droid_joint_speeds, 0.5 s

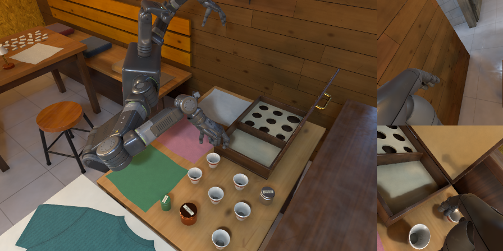R joints 112 108 -81 139 -104 82 -133, 331 -418 142, 0 0 -100, 96 -29 0, 81, tips 15 -1 124, 24 95 125, 6 95 125, -10 40 66, -21 39 59. L joints 148 67 -92 108 98 -98 41, 418 319 351, 0 0 -100, -100 0 0, 96, tips 15 12 123, 21 -106 124, 4 -106 125, -13 -107 122, -28 -104 102. Torso joints 187. Base. Camera 210 -1150 899, 2 75 -67, 100 -5 -2

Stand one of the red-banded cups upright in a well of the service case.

[-0.07, 0.06, -0.41, 0.04, -0.37, -0.29, 0.10, 0.16, 0.000, 0.000, 0.000, 0.000, 0.000, 0.000, 0.000, 0.000, 0.000, 0.000, 0.000, 0.000, 0.000, 0.000, 0.000, -0.01, 0.01, -0.01, 0.01, -0.01, 0.01, 0.00, 0.00, 0.000, 0.000, 0.000, 0.000, 0.000, 0.000, 0.000, 0.000, 0.000, 0.000, 0.000, 0.000, 0.000, 0.000, 0.000, 0.005, 0.000, 0.000, 0.000]
